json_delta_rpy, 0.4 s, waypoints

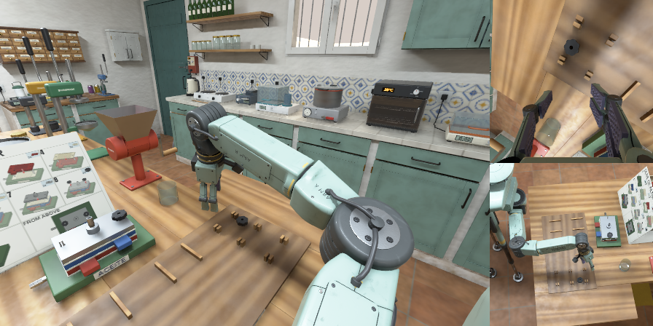R 716 -342 1002, 23 -15 -96, -62 74 -27, 66. Base. Camera 227 -58 1368, 70 -57 -43, -63 -77 0

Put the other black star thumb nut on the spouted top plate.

{"arm": {"position": {"x": -40.6, "y": -71.0, "z": -30.9}, "rotation": {"roll": 8.9, "pitch": 13.3, "yaw": -5.0}}, "base": {"forward": 0.0, "left": -0.1, "turn_left": 0.0}}
